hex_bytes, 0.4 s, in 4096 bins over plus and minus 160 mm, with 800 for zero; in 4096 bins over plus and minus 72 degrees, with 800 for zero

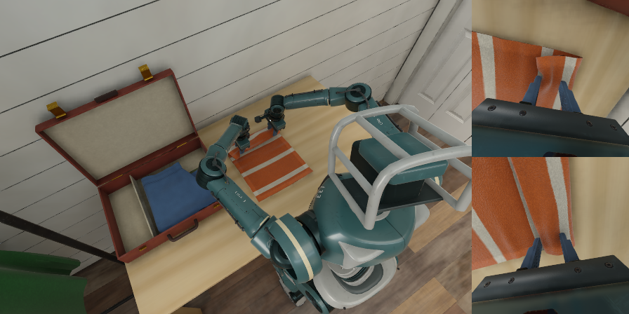R 94 961 766, -6 99 12, -48 -14 86, 36. L -70 960 669, -7 99 12, -48 -14 87, 36. Base. Camera 1006, -8 84 54, 100 9 0

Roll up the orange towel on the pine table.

80D7A68C17D9802800AC27FB7A08B97D5806802ABC800800800
